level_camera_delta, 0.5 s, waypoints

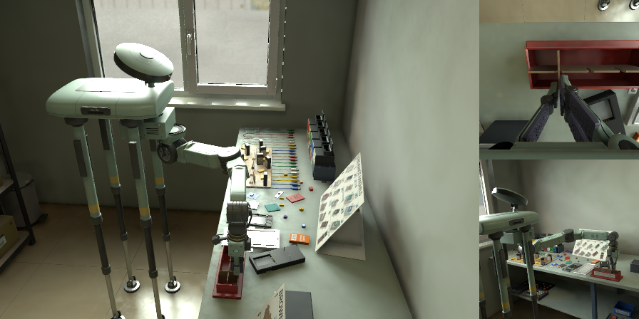R -8 966 1038, -1 100 0, 9 0 100, 2. Base. Camera 1809, 0 46 89, 100 0 0

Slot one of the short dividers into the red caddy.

R500502500500500500512 B500500500
